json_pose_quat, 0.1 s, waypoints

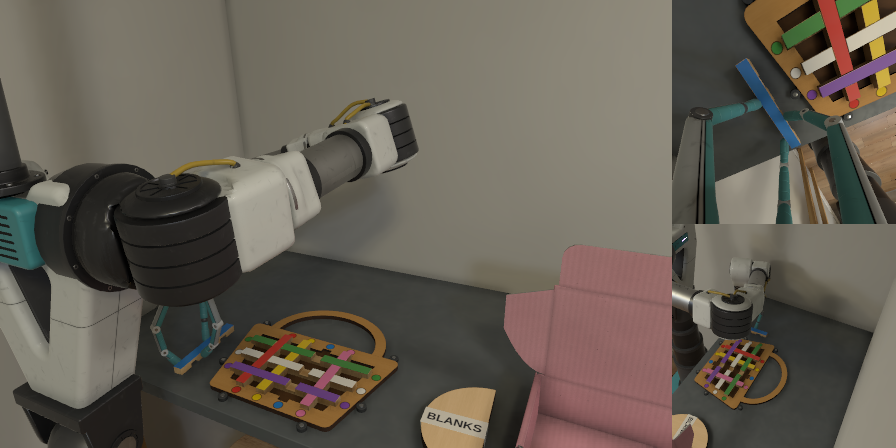R 273 56 31, 0 0 -100, -86 -51 0, 50, tips 0 -45 200, 4 3 199, -38 23 199. Camera -295 -553 583, 82 44 -37, 46 -89 -5
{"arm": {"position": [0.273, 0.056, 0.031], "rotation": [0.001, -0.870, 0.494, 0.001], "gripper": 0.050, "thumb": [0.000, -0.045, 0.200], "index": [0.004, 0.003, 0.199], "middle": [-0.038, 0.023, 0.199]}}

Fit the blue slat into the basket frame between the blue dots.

{"arm": {"position": [0.275, 0.034, 0.049], "rotation": [0.004, -0.870, 0.494, -0.002], "gripper": 0.036, "thumb": [0.000, -0.044, 0.200], "index": [-0.003, -0.001, 0.196], "middle": [-0.034, 0.023, 0.199]}}
